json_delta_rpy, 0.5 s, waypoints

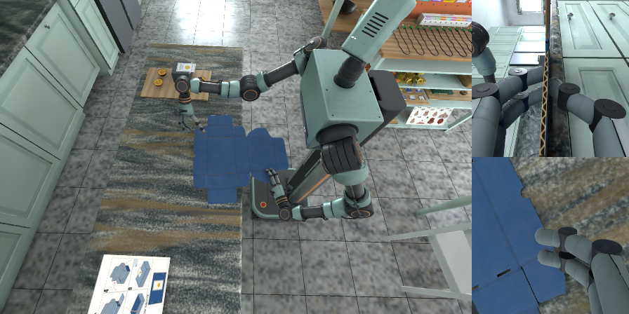R 646 -87 972, -2 50 -87, 92 -34 -21, 73, tips 0 -96 132, 12 -6 136, -12 -5 136. L 209 98 874, 35 -94 1, 5 1 -100, 0, tips 0 4 143, 12 -11 146, -12 -11 146. Base. Camera 411 538 1910, -2 -45 -89, -100 -2 3

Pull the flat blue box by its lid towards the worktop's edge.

{"right": {"position": {"x": 0.3, "y": 9.2, "z": -13.8}, "rotation": {"roll": 0.0, "pitch": 0.0, "yaw": 1.5}, "thumb": {"thumb_x": 0.0, "thumb_y": -0.4, "thumb_z": -0.3}, "index": {"index_x": 0.0, "index_y": 0.5, "index_z": 0.4}, "middle": {"middle_x": 0.0, "middle_y": 0.1, "middle_z": 0.5}}, "left": {"position": {"x": 2.5, "y": 0.5, "z": -17.1}, "rotation": {"roll": 0.5, "pitch": -7.2, "yaw": 0.0}, "thumb": {"thumb_x": 0.0, "thumb_y": -12.1, "thumb_z": -6.5}, "index": {"index_x": 0.0, "index_y": 11.8, "index_z": -4.9}, "middle": {"middle_x": 0.0, "middle_y": 13.0, "middle_z": -5.0}}, "base": {"forward": -0.1, "left": 0.3, "turn_left": 0.0}}
